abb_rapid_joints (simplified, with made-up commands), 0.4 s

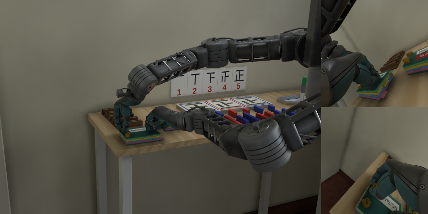R joints 84 11 -94 58 52 -92 107, 693 -120 41, 1 1 -100, 54 -84 0, 14, tips 16 35 123, 23 59 124, 7 69 125, -10 43 56. L joints 62 19 -91 94 -19 -46 90, 594 -129 37, 58 -35 -74, -63 38 -67, 0, tips 15 -49 122, 25 -50 126, 7 -51 126, -10 -41 62. Torso joints 205. Base. Camera 578 1203 541, -1 -95 -30, -100 1 2
T_ROB_R: MoveAbsJ [83.9,10.9,-93.8,58.2,51.8,-92.4,107.2], v10, fine, tool0;
T_ROB_R: g_MoveTo 14.0;
T_ROB_R: Set_thumb [16.4,34.6,122.6];
T_ROB_R: Set_index [22.5,58.6,123.9];
T_ROB_R: Set_middle [6.8,68.6,125.3];
T_ROB_R: Set_ring [-9.9,42.5,56.0];
T_ROB_L: MoveAbsJ [62.2,18.9,-90.8,94.4,-19.3,-45.8,89.9], v10, fine, tool0;
T_ROB_L: g_MoveTo 0.0;
T_ROB_L: Set_thumb [15.4,-48.5,122.1];
T_ROB_L: Set_index [24.8,-50.0,125.7];
T_ROB_L: Set_middle [6.6,-50.9,126.5];
T_ROB_L: Set_ring [-9.8,-41.0,62.1];
Set_torso [204.7];
Set_base [0.0,0.0,0.0];

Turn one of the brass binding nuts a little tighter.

T_ROB_R: MoveAbsJ [86.0,19.5,-94.2,72.3,50.8,-83.0,92.5], v150, fine, tool0;
T_ROB_R: g_MoveTo 29.1;
T_ROB_R: Set_thumb [14.9,25.6,124.1];
T_ROB_R: Set_index [23.6,69.4,124.9];
T_ROB_R: Set_middle [6.4,68.8,125.4];
T_ROB_R: Set_ring [-9.8,40.1,65.2];
T_ROB_L: MoveAbsJ [62.0,18.9,-91.0,94.2,-19.1,-45.8,89.8], v20, fine, tool0;
T_ROB_L: Set_thumb [15.5,-48.9,122.1];
T_ROB_L: Set_index [22.1,-43.1,123.4];
T_ROB_L: Set_middle [6.3,-44.9,123.9];
T_ROB_L: Set_ring [-9.8,-41.0,62.2];
Set_torso [203.6];
Set_base [0.1,-0.2,0.0];
